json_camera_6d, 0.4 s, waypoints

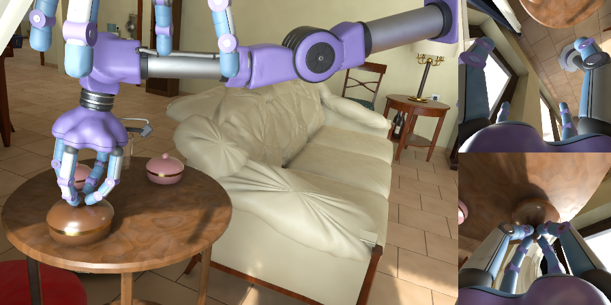R -296 82 724, -25 93 26, -20 21 -96, 18, tips 0 -17 178, 19 1 178, 0 21 179, -19 0 178. L -107 -115 401, -11 93 35, 16 -33 93, 195, tips 0 110 179, 110 0 179, 0 -110 179, -110 0 179. Camera 452, 11 -93 -35
{"right": {"position": [-0.296, 0.082, 0.724], "rotation": [0.947, 0.293, -0.133, -0.199, 0.211, -0.957], "gripper": 0.018, "thumb": [0.000, -0.017, 0.178], "index": [0.019, 0.001, 0.178], "middle": [0.000, 0.021, 0.179], "ring": [-0.019, 0.000, 0.178]}, "left": {"position": [-0.107, -0.115, 0.401], "rotation": [-0.981, -0.159, 0.107, 0.156, -0.335, 0.929], "gripper": 0.195, "thumb": [0.000, 0.110, 0.179], "index": [0.110, 0.000, 0.179], "middle": [0.000, -0.110, 0.179], "ring": [-0.110, 0.000, 0.179]}}

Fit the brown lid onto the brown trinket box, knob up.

{"right": {"position": [-0.293, 0.077, 0.722], "rotation": [0.945, 0.299, -0.135, -0.201, 0.201, -0.959], "gripper": 0.023, "thumb": [0.000, -0.020, 0.178], "index": [0.022, 0.001, 0.178], "middle": [0.000, 0.025, 0.179], "ring": [-0.022, 0.000, 0.178]}, "left": {"position": [-0.107, -0.115, 0.400], "rotation": [-0.981, -0.160, 0.107, 0.156, -0.334, 0.929], "gripper": 0.195, "thumb": [0.000, 0.110, 0.179], "index": [0.110, 0.000, 0.179], "middle": [0.000, -0.110, 0.179], "ring": [-0.110, 0.000, 0.179]}}
